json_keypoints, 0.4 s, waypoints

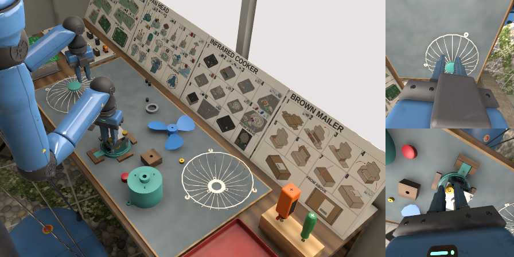R 353 -80 102, 0 0 -100, -57 82 0, 23. L 420 228 149, 0 0 -100, -99 14 0, 24. Base. Camera -72 -1022 1131, 46 55 -70, 78 -62 3
{"right": {"points": [353.1, -79.1, 222.2, 365.6, -97.4, 102.3, 341.1, -61.7, 102.1]}, "left": {"points": [419.8, 228.7, 269.1, 398.1, 231.4, 149.0, 442.0, 225.3, 149.1]}, "base": [0.0, 0.0, 0.000]}

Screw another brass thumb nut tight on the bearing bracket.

{"right": {"points": [353.4, -79.7, 222.6, 375.3, -79.9, 102.7, 332.0, -79.3, 102.6]}, "left": {"points": [419.7, 228.6, 269.4, 398.0, 231.3, 149.3, 442.0, 225.2, 149.4]}, "base": [-0.2, 0.0, 0.000]}
